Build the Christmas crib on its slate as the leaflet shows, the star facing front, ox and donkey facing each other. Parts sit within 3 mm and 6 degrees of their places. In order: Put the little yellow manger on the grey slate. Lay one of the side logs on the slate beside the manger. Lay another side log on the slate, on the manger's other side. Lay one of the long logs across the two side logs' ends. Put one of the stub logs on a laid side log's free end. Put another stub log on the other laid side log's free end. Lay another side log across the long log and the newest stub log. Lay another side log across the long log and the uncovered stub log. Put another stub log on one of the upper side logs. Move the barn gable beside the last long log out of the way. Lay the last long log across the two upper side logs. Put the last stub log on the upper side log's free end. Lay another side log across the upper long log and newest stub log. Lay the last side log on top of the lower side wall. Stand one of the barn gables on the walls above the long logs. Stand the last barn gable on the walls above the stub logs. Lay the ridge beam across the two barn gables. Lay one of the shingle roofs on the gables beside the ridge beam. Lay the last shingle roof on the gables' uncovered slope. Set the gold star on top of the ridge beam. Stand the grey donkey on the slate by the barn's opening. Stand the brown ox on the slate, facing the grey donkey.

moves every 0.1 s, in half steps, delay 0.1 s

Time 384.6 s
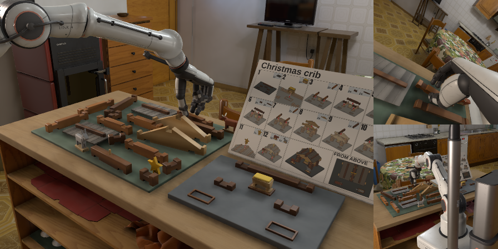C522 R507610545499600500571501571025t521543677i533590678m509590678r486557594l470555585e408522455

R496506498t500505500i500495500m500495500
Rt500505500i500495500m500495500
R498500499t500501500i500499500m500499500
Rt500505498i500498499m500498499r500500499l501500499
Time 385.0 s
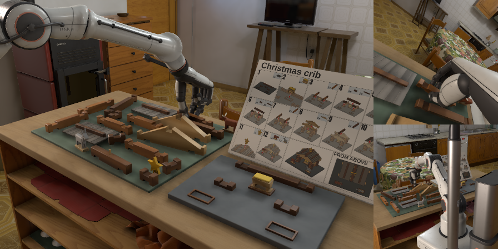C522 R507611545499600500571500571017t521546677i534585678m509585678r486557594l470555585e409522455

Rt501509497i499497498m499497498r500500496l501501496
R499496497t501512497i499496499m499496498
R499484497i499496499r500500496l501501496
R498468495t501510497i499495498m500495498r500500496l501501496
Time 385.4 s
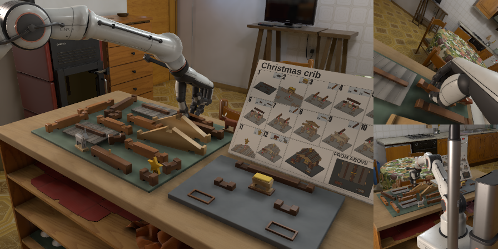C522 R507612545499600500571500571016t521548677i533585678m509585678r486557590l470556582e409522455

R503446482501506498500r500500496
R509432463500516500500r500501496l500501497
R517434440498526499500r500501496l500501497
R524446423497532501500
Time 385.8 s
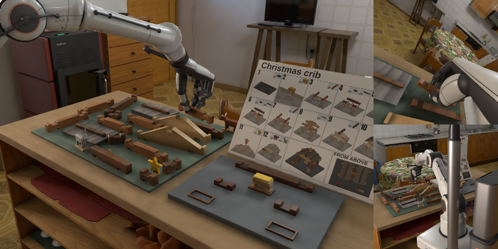C522 R508602542500600501575500566016t521548676i533585678m509585678r486557585l470557577e407516453

R528460414499536502500i500495499r499501497l500501497
R526472413498536499500
R526480413498536499500r499502498l500501498
R526484413497538501500
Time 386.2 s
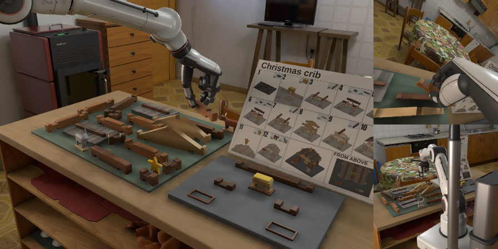C522 R513593524500600501589500545016t521548676i534585678m509585678r486558581l469559574e404506446

R527490412497538501500
R527494412496538500500r500502499
R529496412496538500500
R528500414497536501500
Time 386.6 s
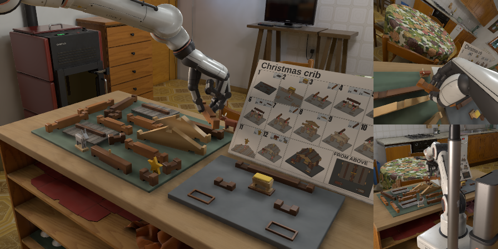C522 R519591506499600501598500518016t521548676i534585678m509585678r486560580l469559573e403502440

R526502413497536501500
R527502412498538499500
R526506413498538499500
R527510412497538501500
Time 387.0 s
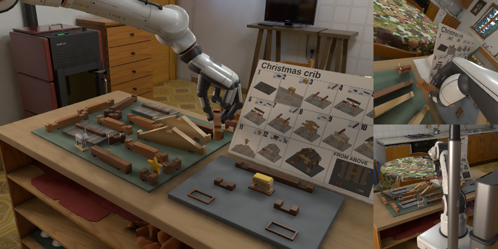C522 R525591487499600502600501491016t521548676i534585678m509585678r486561580l469559573e404501436

R527512412497538501500
R526514413498538499500
R526520413498538499500
R526526413497536501500
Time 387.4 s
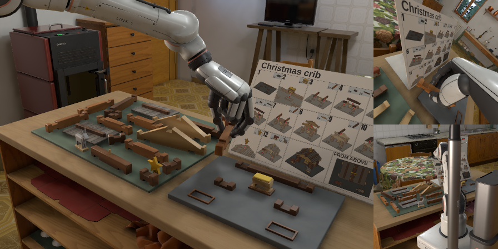C522 R531594469499600502593501464016t521548676i534585678m509585678r486561580l469559572e408503433

R523534425497532501500
R518538438497526501500
R509532465498516499500
R502520486
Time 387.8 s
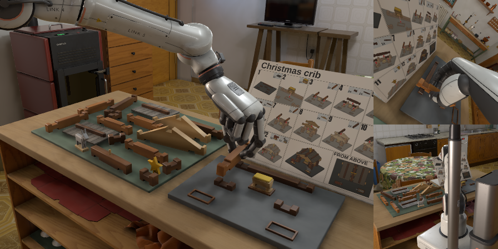C522 R537601453499600502582502443016t521548676i534585678m509585678r486561580l469559572e414509431

R498508499
R498500499
R498498499498500499500
hold
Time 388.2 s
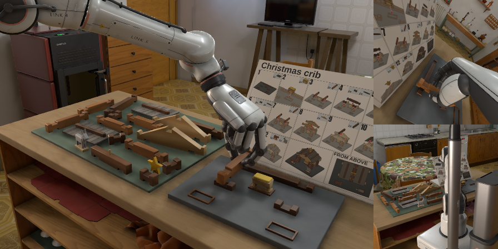C522 R537604451499600501580501440016t521548676i534585678m509585678r486561580l469559572e415510431

hold
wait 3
R496496500
hold
hold
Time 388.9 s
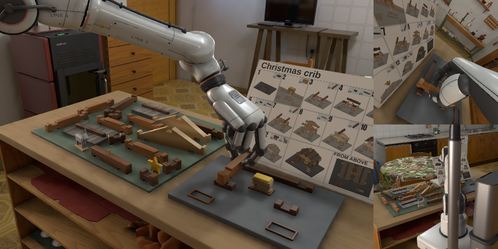C522 R537604451499600501580501440016t521548676i534585678m509585678r486561580l469559572e415510431

hold
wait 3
R497498501496500498500
R497500501493500497500
R496506500
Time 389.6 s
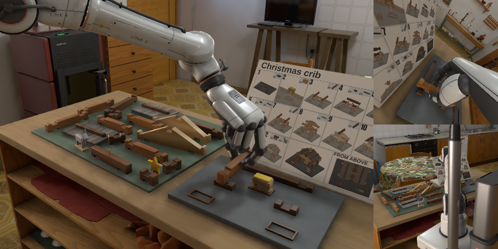C522 R537604451500600500580500440016t521548676i534585678m509585678r486561580l469559572e415510431

R496510498
R497512497
R498512499
R498512499
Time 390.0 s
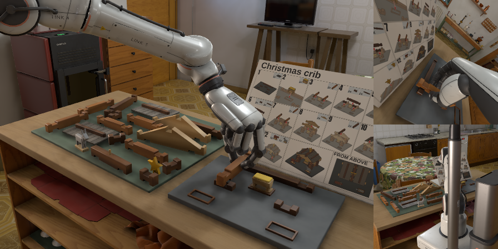C522 R537607451501600497580498440016t521548676i534585678m509585678r486561580l469559572e415511432

R498512499t501507499i499496499m500496499
R496508498t500502500i500499500m500499500
Rt500499500i500501500m500501500
R498500499i500502500m500502500
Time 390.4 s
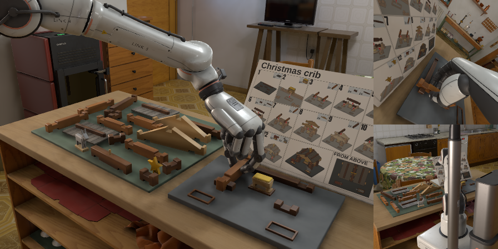C522 R537609451501600497580498440016t521547677i534585678m509585678r486561580l469559572e415512433

R498500499t500498500i500502500m500502500
Rt500498500i500503500m500502500
Rt500495500i500505500m500506500r500499502l500499502
Rt500494500i500506500m500506500r500500505l500499504
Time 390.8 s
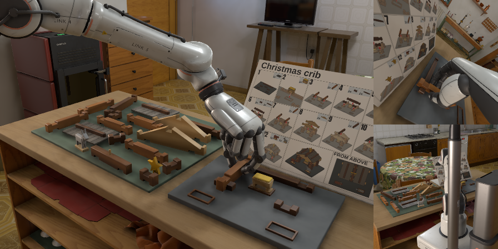C522 R537610451501600497580498440021t521545677i534588678m509587678r486561580l469559572e415512433

Rr500497508l500498504
Rr500499504l502496505
R498494499r500496506l501498505
R498484499r500498505
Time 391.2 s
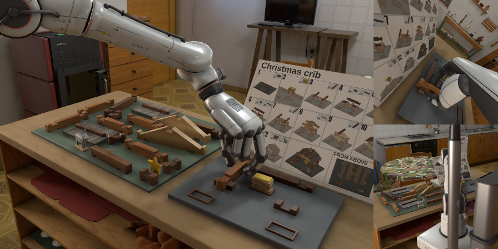C522 R537610451501600497580498440033t521539677i534593678m509593678r486559587l469556578e415512433

R496470500t500501500i500499500m500499500r500499506l500500505
R491460505t500502500i500498500m500498500r500500503l501500503
R482456512r500501502l501500502
R460460533503500499500
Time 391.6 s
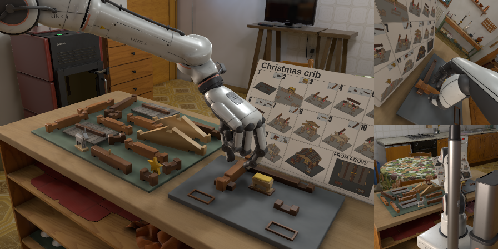C522 R536605452501600498580498440031t521540677i534593678m509592678r486557594l470555584e414510432

R439468556503500497500
R424476570503500497500
R422482571505500498500
R422488571505500498500
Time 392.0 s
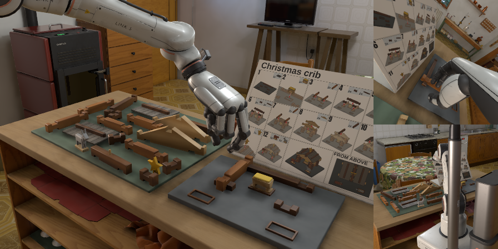C522 R525598463503600500580497440029t521541677i534592678m509591678r486557594l470555584e405501435

R422490571505500498500
R419492572504500500500
R422492571504502500500
R421494573505502498500
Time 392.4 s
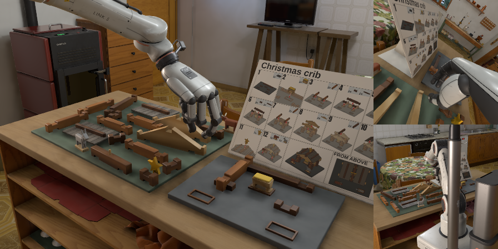C522 R509596478506600503580497440029t521541677i534592678m509591678r486557594l470555584e396495438

R421496573507500499500
R419496572506500501500
R420496570504500500500
R422498571505500498500
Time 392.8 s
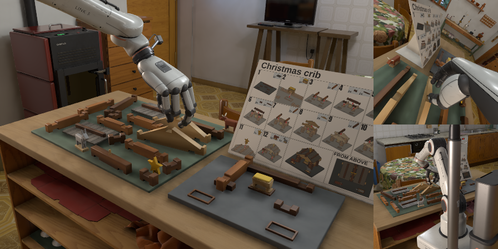C522 R493595494508599507579498439029t521541677i534592678m509591678r486557594l470555584e387491442

R422500571505500498500
R422500571504500500500
R421500573506500501500
R422502571507500499500
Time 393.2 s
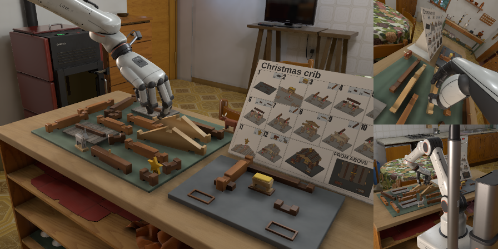C522 R476595510511599510579497439029t521541677i534592678m509591678r486557594l470555584e380490447

R422502571505500498500
R421504573505500498500
R424504572505500498500
R424504572505500498500
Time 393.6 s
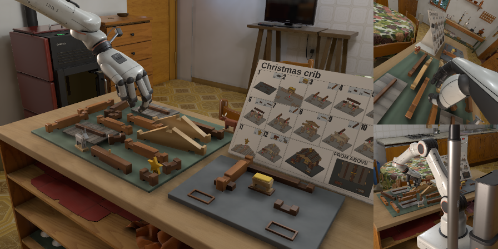C522 R460595527514598514579498438029t521541677i534592678m509591678r486557594l470555584e374491453

R423504569504500500500
R423506569506500501500
R424508572507500499500
R424510570505500498500
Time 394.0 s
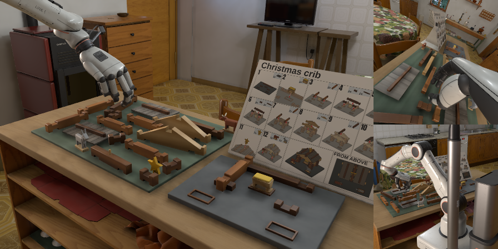C522 R443597543516597517578498438029t521541677i534592678m509591678r486557594l470555584e368495460

R424512570505500498500
R424514570505498498500
R426518566507498499500
R435522559507500499500
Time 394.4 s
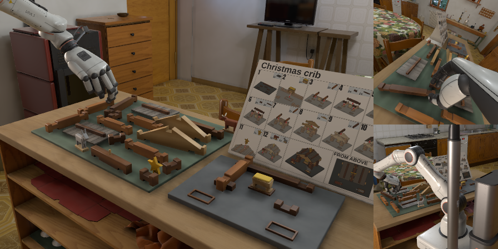C522 R427599559519596520578498437029t521541677i534592678m509591678r486557594l470555584e362502469

R449524548505500498500
R468522528
R486516512
hold
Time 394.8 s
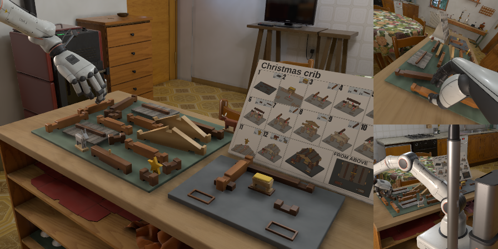C522 R416605570521595522578498437029t521541677i534592678m509591678r486557594l470555584e358510476

hold
hold
R501498498
hold
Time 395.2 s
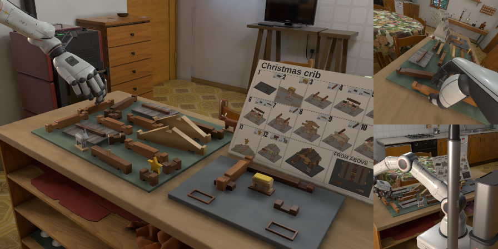C522 R415606570520595523578499437029t521541677i534592678m509591678r486557594l470555584e358510477

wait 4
R502498496
R504498495
hold
hold
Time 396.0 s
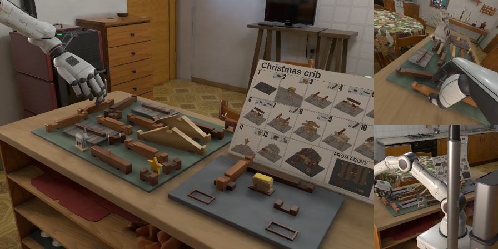C522 R416606570520595523578499437029t521541677i534592678m509591678r486557594l470555584e358510476

hold
R503500497
R506502496
R506508496
R502512496
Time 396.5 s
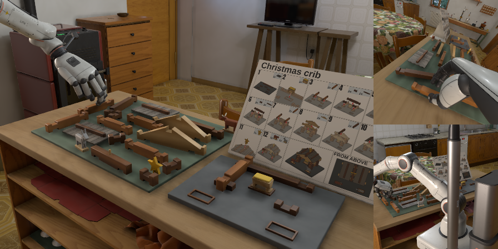C522 R417606570520595523578499437029t521541677i534592678m509591678r486557594l470555584e358510476

R499516497
R499516497
R501516498
R501514498t500503500i500497500m500496500
